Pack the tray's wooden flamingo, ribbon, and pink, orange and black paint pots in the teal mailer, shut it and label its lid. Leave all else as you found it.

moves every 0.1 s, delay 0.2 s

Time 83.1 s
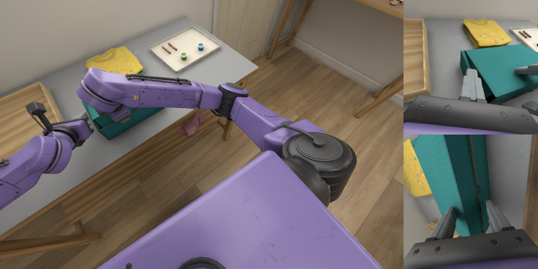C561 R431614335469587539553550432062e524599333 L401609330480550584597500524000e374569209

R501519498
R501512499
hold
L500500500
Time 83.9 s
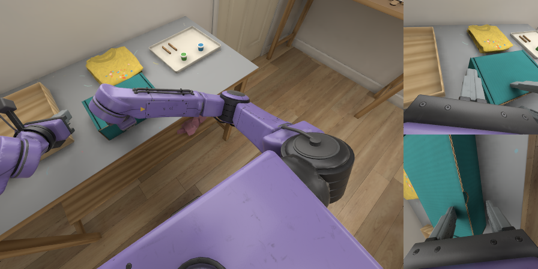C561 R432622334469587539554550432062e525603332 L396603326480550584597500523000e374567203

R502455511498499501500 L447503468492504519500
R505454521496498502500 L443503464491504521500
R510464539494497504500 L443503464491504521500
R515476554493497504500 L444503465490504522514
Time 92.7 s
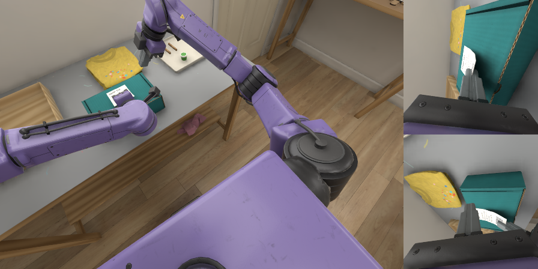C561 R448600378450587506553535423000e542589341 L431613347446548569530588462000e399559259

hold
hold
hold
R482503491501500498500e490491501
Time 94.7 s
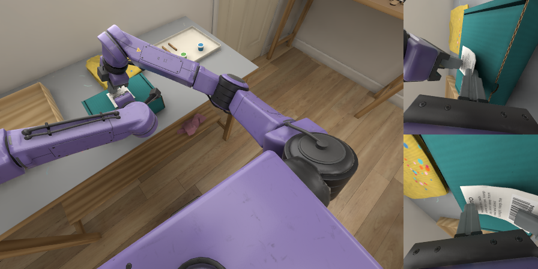C561 R416616361450587506552535422000e521591335 L431614347446548569530587462000e399559259

L500500500500500500509
R500502501
hold
L501499499
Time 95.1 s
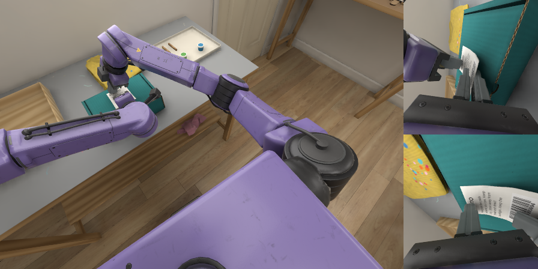C561 R416616361450587506552535422000e521591336 L431614347446548569530588462009e399559260

L506494493
R501501500 L512487485
R505498495 L516479475
R510494489 L515474466500500500503
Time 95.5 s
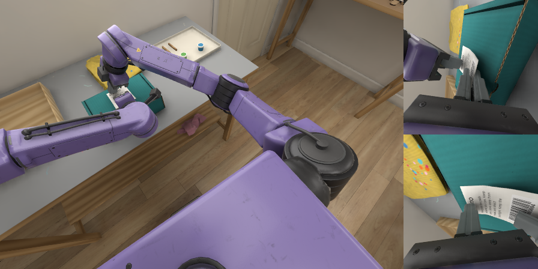C561 R416616361451587506552535422000e521591336 L432613346446548569530587462009e399558259

R516496481 L504471458
R518499477 L491470453500500500519
R514505482 L479470450
R507509489 L475471452500499500519e471483456
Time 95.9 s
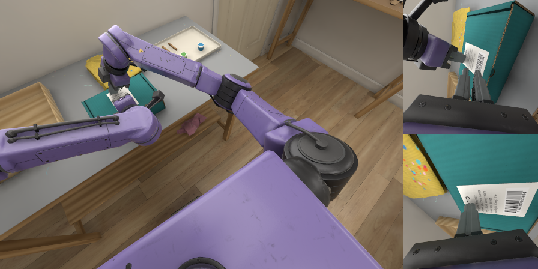C561 R420614357450587506552535422000e526592336 L436604334447548569529588462025e396549254

R502508496 L480479465e479489466
L489489481500499500500
hold
R501502499
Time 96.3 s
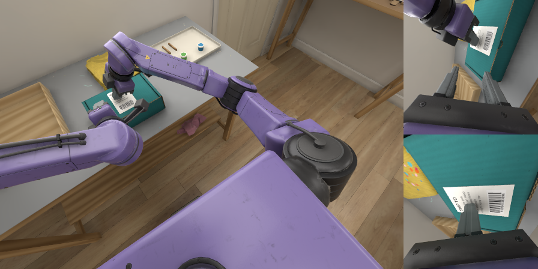C561 R422616354450587507552536422000e529594337 L429596320447548569530588462050e389545243

R505495494
R510489488
R515490481
R517497478
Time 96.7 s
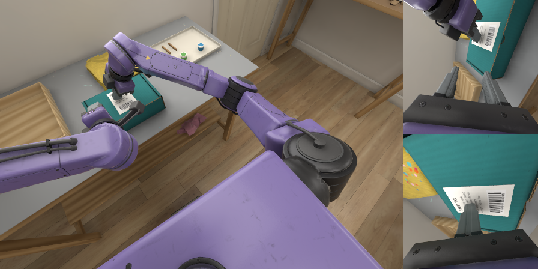C561 R423615353450587506552535422000e530594337 L429596320446548569530588462050e389544242

R513508483
R508514490
hold
hold
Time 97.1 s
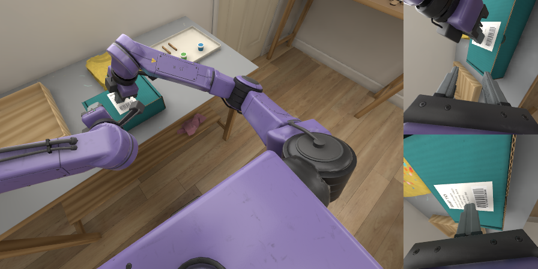C561 R428615346450587506552536422000e534596338 L429596320446548569530588462050e388544242

R500503499
hold
hold
R501489500
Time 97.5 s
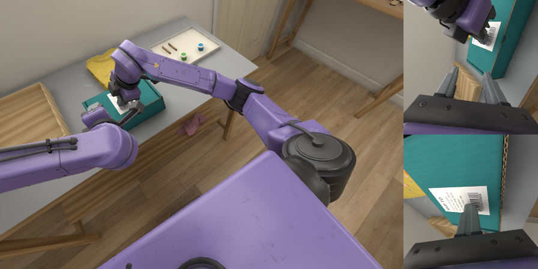C561 R428616346450586507552536423000e535597338 L429596320446548569530588462050e389544242

R503475501e497490503
R512460507
R522453512500500500525
R531451517
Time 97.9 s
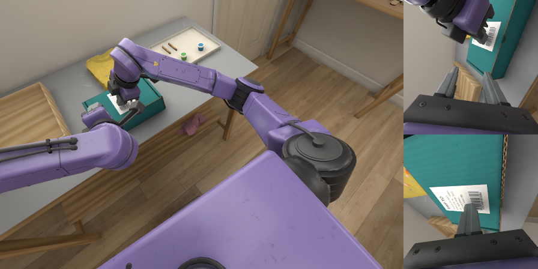C561 R429612346451587506552535422000e534594338 L429596320446548569530588462050e389544242

R533454518500500500532
R525467514
hold
hold
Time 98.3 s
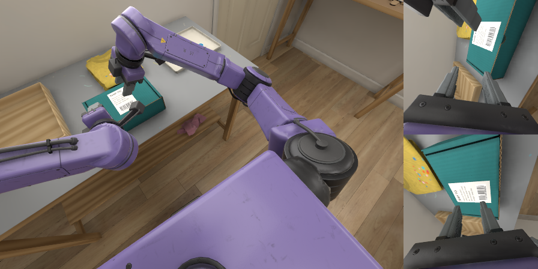C561 R438597351450587506552536422050e540587342 L429596320446548569530588462050e388545242

hold
hold
hold
hold
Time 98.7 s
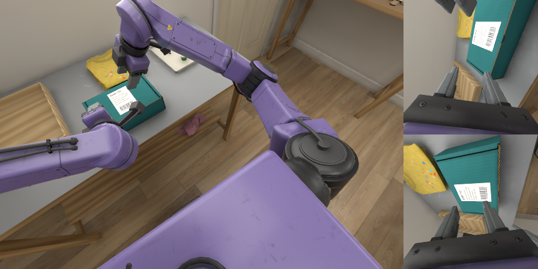C561 R440594353451587506552535422050e541586342 L429596320446548569530588462050e389545242

hold
hold
hold
hold
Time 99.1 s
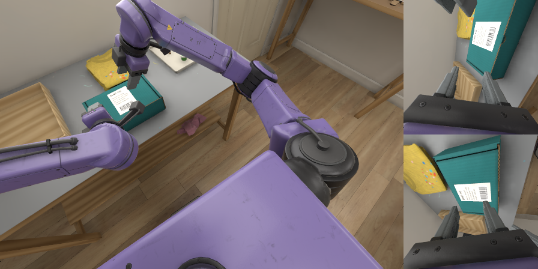C561 R440594353451587506552535422050e541586342 L429596320446548569530588462050e389545242

hold
hold
hold
hold
